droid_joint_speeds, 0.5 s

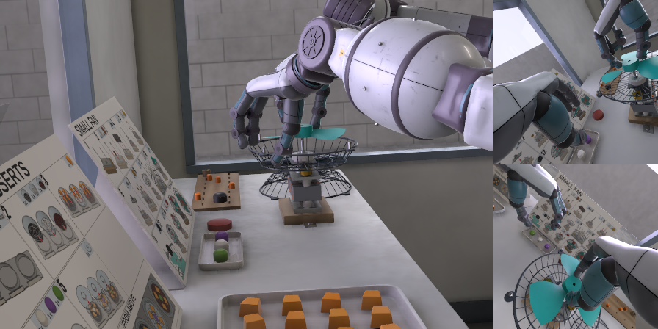R joints 141 50 -91 126 70 -74 64, 668 -78 198, 2 -1 -100, 96 29 2, 21, tips 21 27 153, 23 82 155, 9 56 78. L joints 112 59 -67 119 73 -47 18, 740 113 183, 25 -24 -94, -67 66 -35, 54, tips 22 -21 153, 34 -95 155, 9 -95 155. Torso joints 279. Base. Camera 707 1263 386, 5 -98 -20, -100 -4 -5

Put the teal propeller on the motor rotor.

[-0.07, 0.01, -0.01, 0.02, -0.06, 0.04, 0.02, 0.95, 0.000, 0.000, 0.000, 0.000, 0.000, 0.000, 0.000, 0.000, 0.000, 0.00, 0.00, 0.00, 0.00, 0.00, 0.00, 0.00, 0.55, 0.000, 0.000, 0.000, 0.000, 0.000, 0.000, 0.000, 0.000, 0.000, 0.000, 0.000, 0.000, 0.000]
